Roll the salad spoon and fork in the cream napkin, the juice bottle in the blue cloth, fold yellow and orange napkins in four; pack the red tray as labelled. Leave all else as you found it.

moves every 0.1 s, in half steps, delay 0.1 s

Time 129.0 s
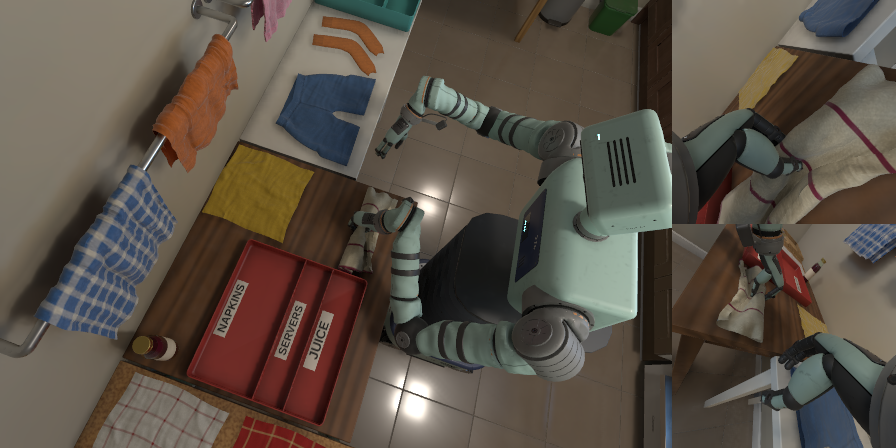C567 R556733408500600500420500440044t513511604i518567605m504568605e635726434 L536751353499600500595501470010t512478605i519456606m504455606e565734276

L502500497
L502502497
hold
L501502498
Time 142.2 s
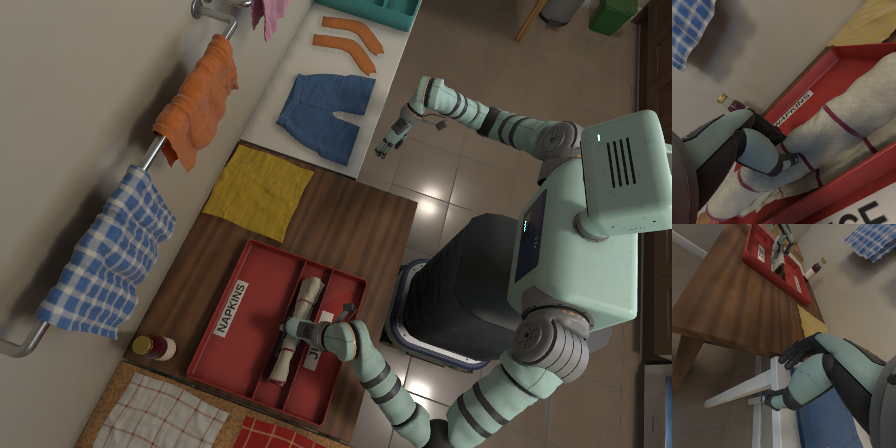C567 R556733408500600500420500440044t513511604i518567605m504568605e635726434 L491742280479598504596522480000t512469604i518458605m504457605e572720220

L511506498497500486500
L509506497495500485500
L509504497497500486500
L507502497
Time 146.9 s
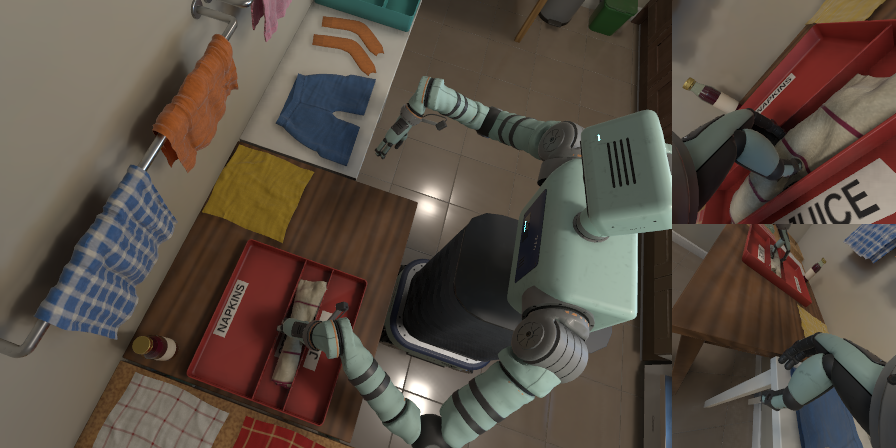C567 R556733408500600500420500440044t513511604i518567605m504568605e635726434 L492748280499600500598501478021t513478604i518444605m504444605e567717223

hold
L502492501
L502486501
L502484501
L502482501
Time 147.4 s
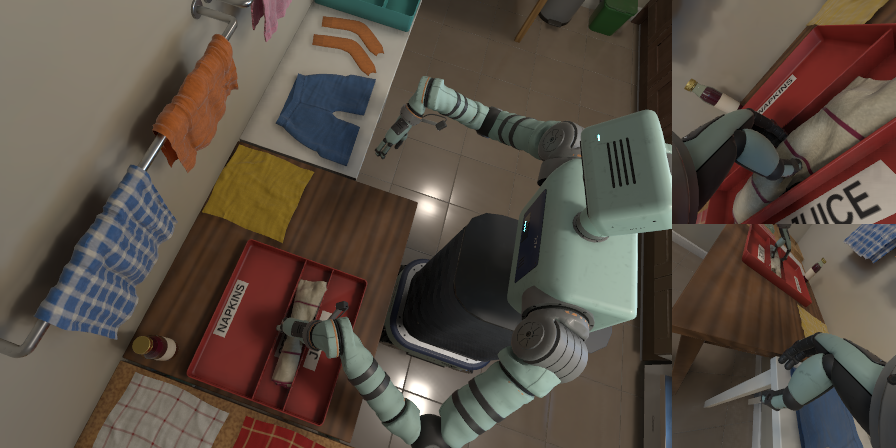C567 R556733408500600500420500440044t513511604i518567605m504568605e635726434 L492746280499600500598501478021t513478604i518444605m504444605e567717223

L500480500
L500478500
L500476500
L500476500
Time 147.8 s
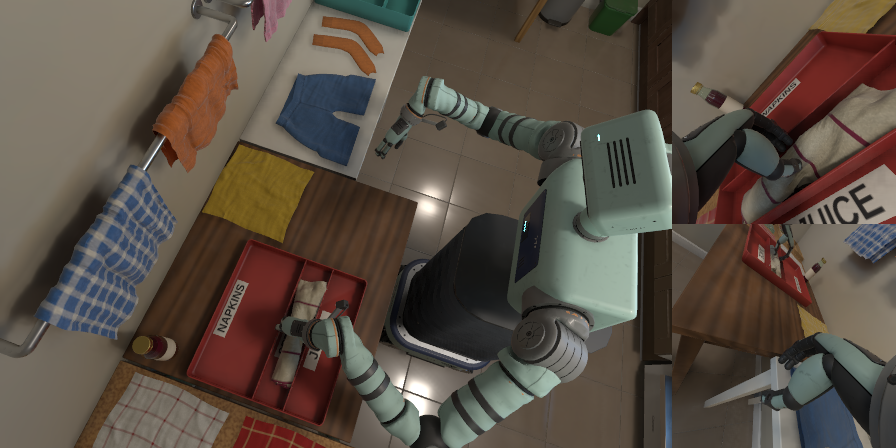C567 R556733408500600500420500440044t513511604i518567605m504568605e635726434 L492743280499600500598501478021t513478604i518444605m504443605e565715223

L500474500501504503500
L499472497501506506500
L497470493503508507500
L494468491503508507500
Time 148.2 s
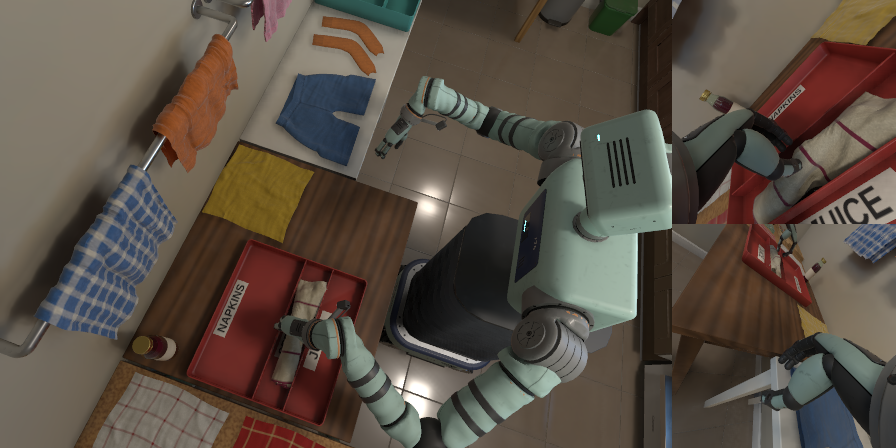C567 R556733408500600500420500440044t513511604i518567605m504568605e635726434 L491737280497600501597503475021t513478604i518444605m504443605e565713221

L492464490503508507500
L493466488501508506500
L497478493
hold
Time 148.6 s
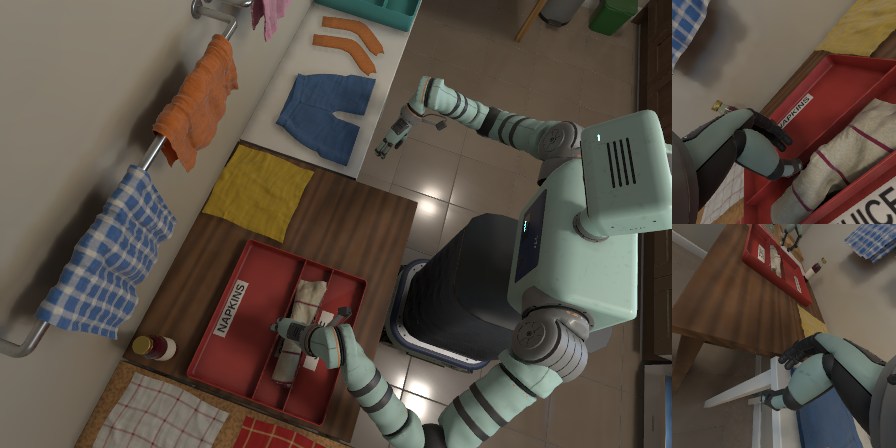C567 R556733408500600500420500440044t513511604i518567605m504568605e635726434 L489731278492600502595508469021t513478604i518444605m504443605e565710219

L502496501502500501500
hold
hold
hold
B503505500
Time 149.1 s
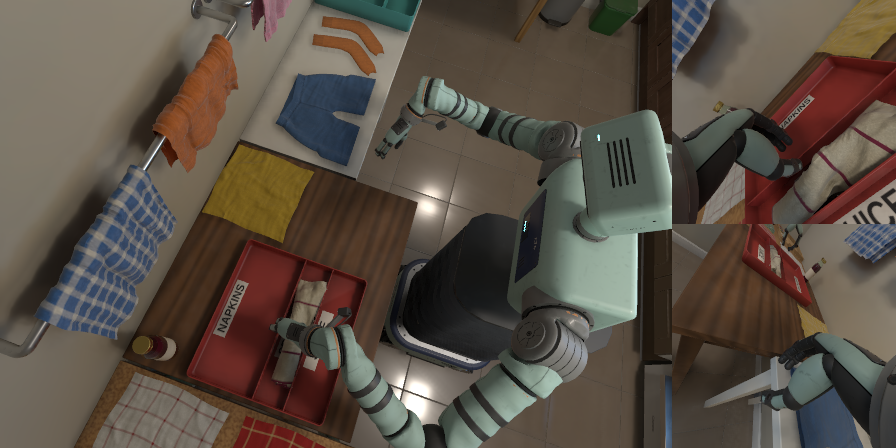C567 R556733408500600500420500440044t513511604i518567605m504568605e635726434 L489730278492600503595509469021t513478604i518444605m504443605e565710219

B509514500
B515524499
B521533499
B526540500
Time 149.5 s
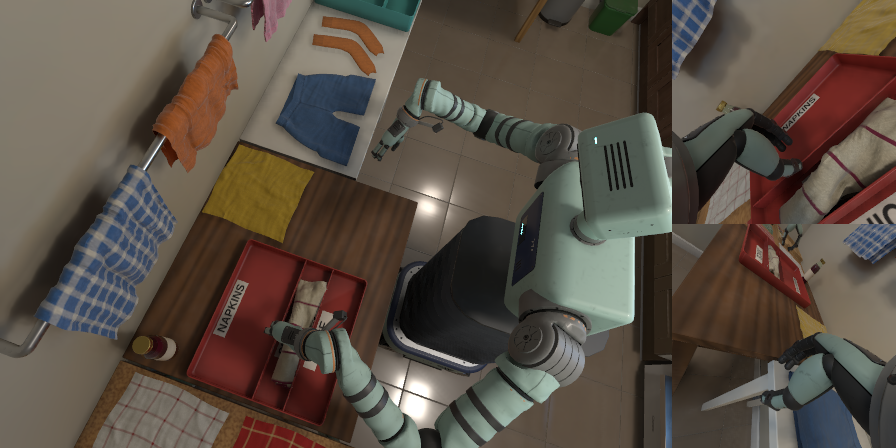C567 R552733405499600500420499440044t513511604i518567605m504568605e630726429 L484730275492600503595509469021t513478604i518444605m504443605e559710215

L499500494500500500500 B530546500
B532550499
B534553499
B535553499
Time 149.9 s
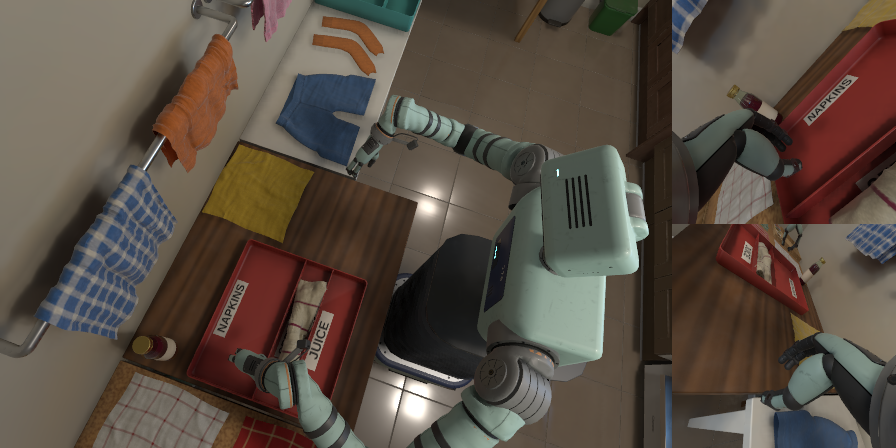C567 R533733389500600500420500441044t513511604i518567605m504568605e612726415 L465730259492600503595509469021t513478604i518444605m504443605e541710200

B534552499
B532549500
B528545500
B524538499
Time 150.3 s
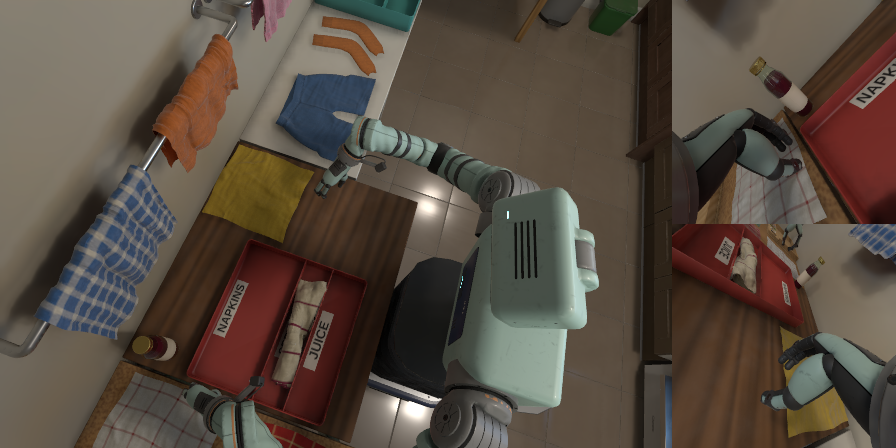C567 R511733372500600500420500441044t513511604i518567605m504568605e590726397 L443731242492600503595508469021t513478604i518444605m504443605e519710182

B520530499
B514521500
B507512500
hold
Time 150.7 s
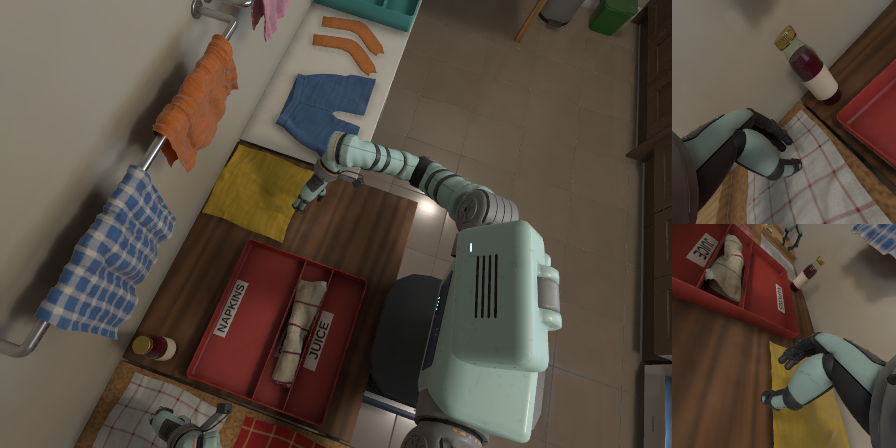C567 R498733361500600500419500441044t513511604i518567605m504568605e578726387 L430731231492600503595508469021t513478604i518444605m504443605e506710172

hold
hold
hold
hold
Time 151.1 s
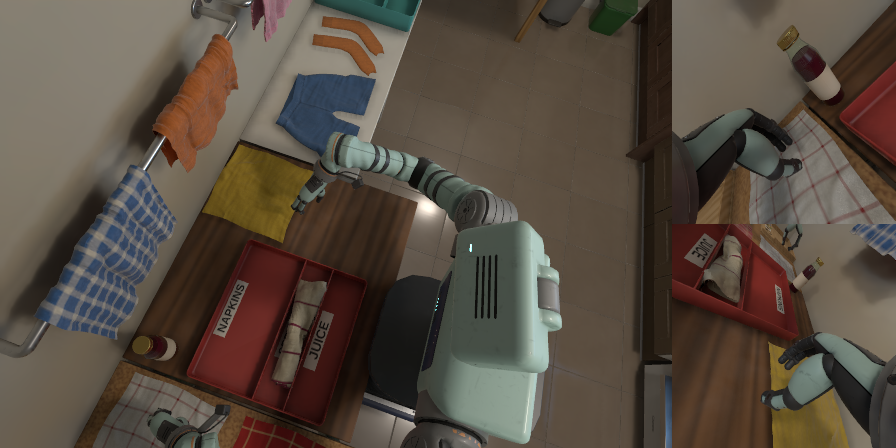C567 R499733361499600500419499441044t513511604i518567605m504568605e577726386 L430730231492600503595509469021t513478604i518444605m504443605e505710171

hold
hold
hold
hold
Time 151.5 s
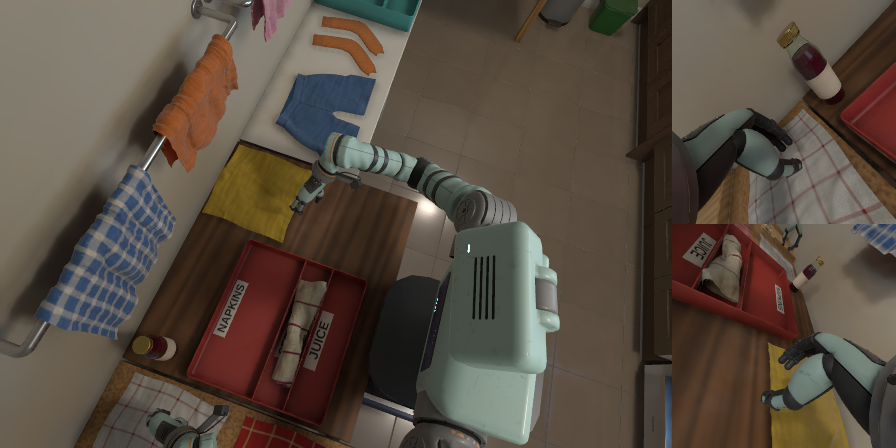C567 R498733361500600500419500441044t513511604i518567605m504568605e577726386 L429731231492600503595508469021t513478604i518444605m504443605e505710171

hold
R489486495491508496500t500506500i500495500m500495500 L501486498511500495500t500503500i500497500m500498500
R478474493479518491500 L499474497520500492500
R475470491477520492500i500495500m500495500 L499468497521500490500m500498500
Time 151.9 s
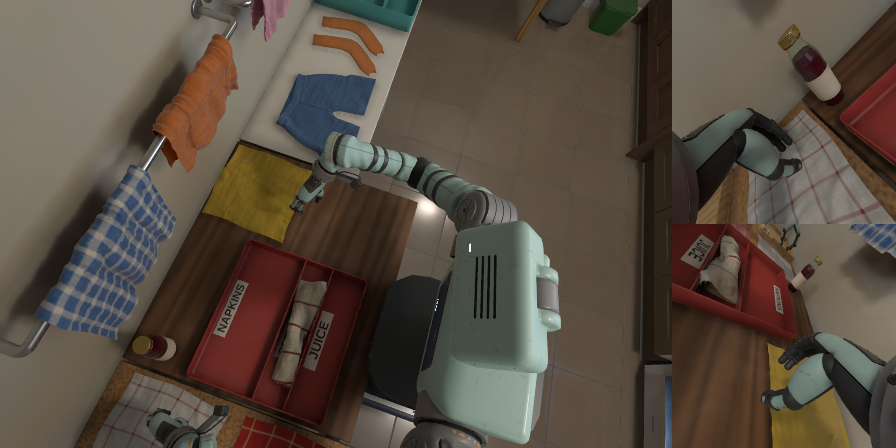C567 R497732360501600497418499443042t513512604i518567605m504567605e576726386 L430729231494600506595508469022t513478604i518443605m504443605e505709171

R475470491477520492500t500504500i500495500m500495500 L498468499522502488500t500501500
R474470492477520492500i500497500m500499500 L498468499524502489500
R472470491477520492500t501515497i500490498m500495499 L498468499523500491500
R473468490477520492500t500501500i500499500m500499500 L497470501521500490500
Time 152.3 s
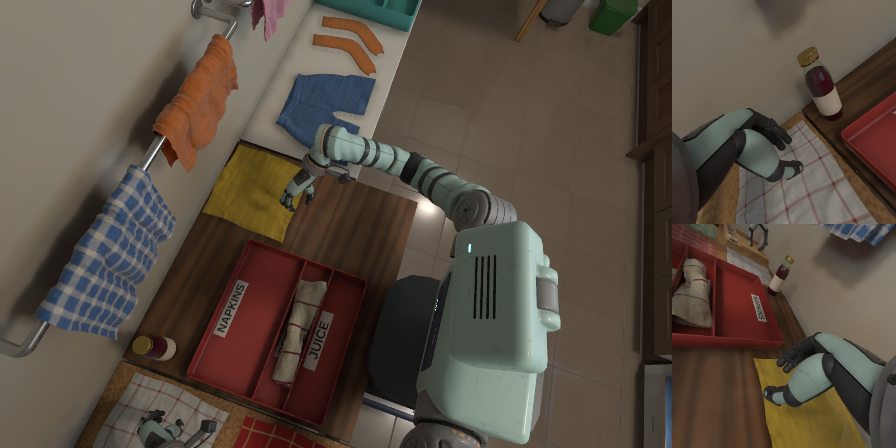C567 R491726358506597479410496457030t513518604i517560605m504561605e570722388 L429723231502597523595505469027t512480604i518441605m503441605e505707170

R475468491477520492500t501511497i500492498m500494498 L496468502522502488500
R474468492477520492500t499495501i500503501m500500501e471492493 L496468502524502489500
R472468491477520492500 L497466501524500489500
R472468491477520492500m500502501 L497468501522500488500
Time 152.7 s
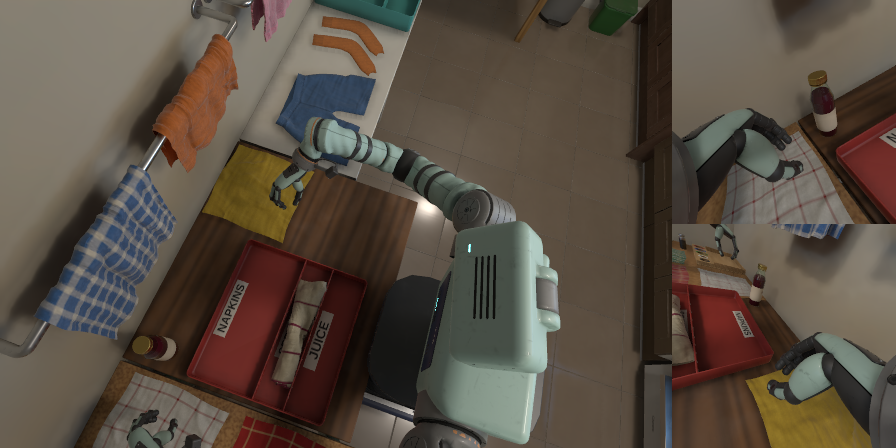C567 R484719355508591460404497472017t514526603i517554604m504557604e564719387 L428716232510591540595503469027t512480604i518441605m503441605e504705170

R472468491477520492500 L496468502521500490500
R473468490476518493500 L495466504523500491500
R473466490473516497500 L495466504525500490500
R472466491473516501500 L495466504527500492500
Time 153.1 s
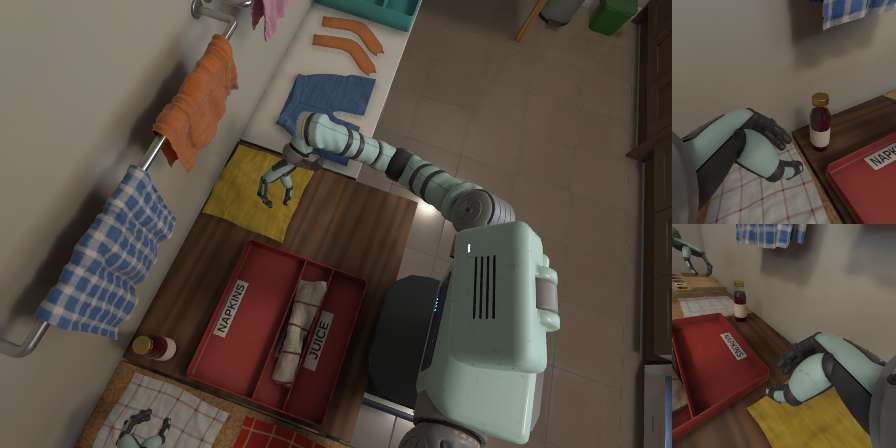C567 R477712353507582443401500487026t513520604i518558605m504559605e559717387 L427709233518582555595500469027t512480604i518441605m503441605e502704171

R472468491472516503500 L492464504527500492500
R472466491472514503500e478510476 L490464508527500492500
R469466492472514503500 L489462509527500492500
R469466489470514502500 L488464511527500492500
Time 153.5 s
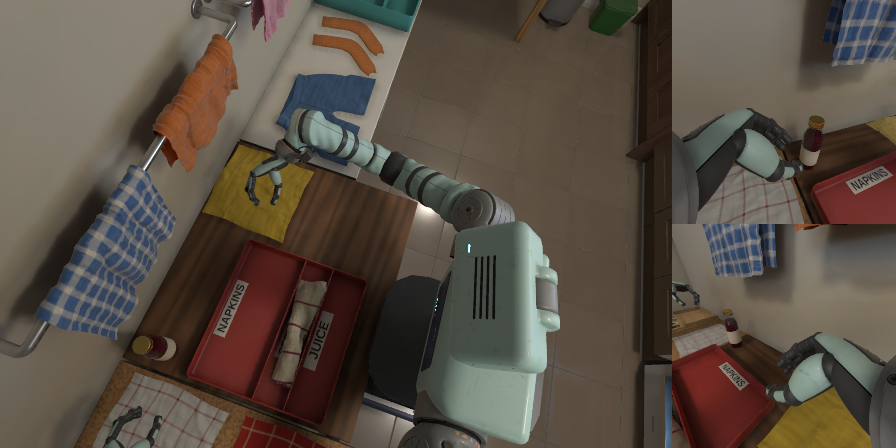C567 R470704350499567426400497499026t513520604i518558605m504559605e555718383 L425702235523567570595500469027t512480604i518441605m503441605e500704174

R471464490470514502500 L490464512527500492500e482508527
R471464490472514503500 L488464514527500492500
R470464487472514503500 L487462516529500493500
R468464486472514503500 L489464517529500493500
